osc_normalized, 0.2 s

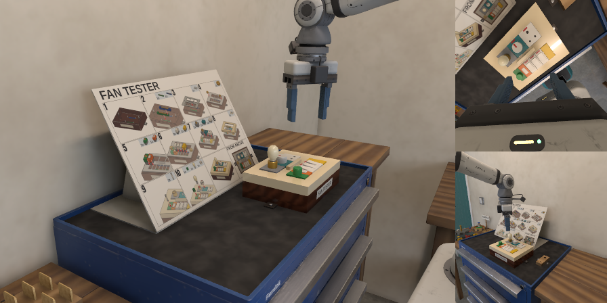R 464 7 189, 1 0 -100, -51 -86 -1, 70. Camera 48 828 389, 59 -75 -30, -78 -62 1

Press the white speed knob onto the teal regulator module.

[-0.100, -0.007, -0.035, 0.000, 0.000, 0.000, -0.27]
